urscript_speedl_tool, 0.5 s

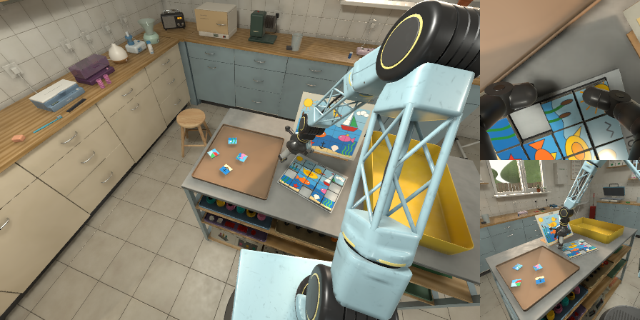R 264 788 662, -9 97 22, 86 -4 50, 49, tips 0 -37 159, 30 125 157, 0 35 161, -30 122 159. Base. Camera 844, 0 78 63, 100 0 0

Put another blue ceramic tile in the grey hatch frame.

speedl(in_tool([0.223, -0.148, 0.049, -0.10, -0.02, 0.40]), a=5)
rq_move(172)
set_thumb([0.000, 0.000, 0.000])
set_index([0.000, 0.000, 0.000])
set_middle([0.000, 0.000, 0.000])
set_ring([0.000, 0.000, 0.000])
set_base([0.000, 0.000, 0.000])
